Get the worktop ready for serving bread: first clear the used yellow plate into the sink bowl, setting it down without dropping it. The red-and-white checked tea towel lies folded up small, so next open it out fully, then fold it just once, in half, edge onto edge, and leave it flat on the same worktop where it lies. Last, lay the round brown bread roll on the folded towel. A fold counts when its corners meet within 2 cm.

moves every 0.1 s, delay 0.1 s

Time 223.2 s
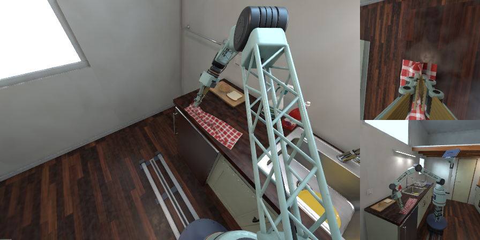C548 R536675453462589475575545548002e565533378 E519548

R510506505510502482500
R506503503507501488500
hold
hold
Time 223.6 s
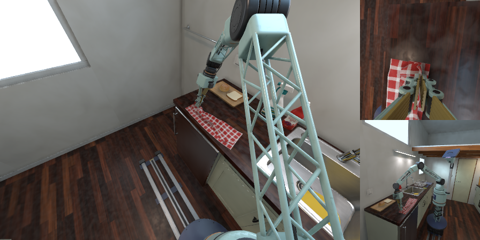C548 R540678455479597487583525550002e557523373 E519548

hold
hold
R510498506502502496500
R520497511504503493500
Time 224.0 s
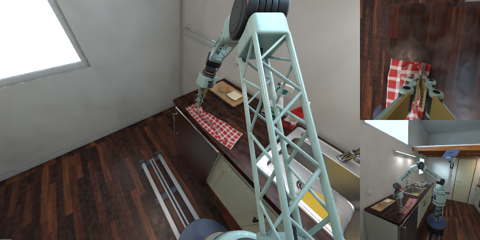C548 R540677455480597487583524550002e557523373 E519548

R526496514505504491500
R528499515505505490500
R527500514505505491500
R526502513505505492500
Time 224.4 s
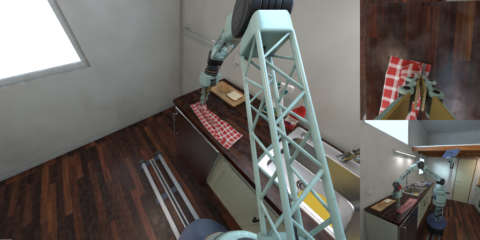C548 R553676462492600495589509545002e558521372 E519548

R524503511504505493500
R520504510504504494500
R512503506502503496500
hold
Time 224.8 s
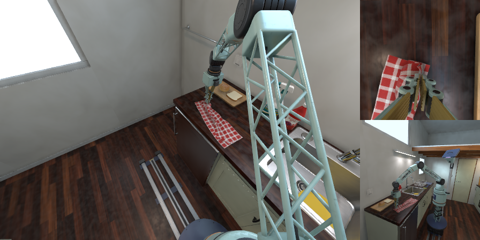C548 R560677466498600499592502540002e560522372 E519548

R500500500
hold
R501499500
R505491500499502504500
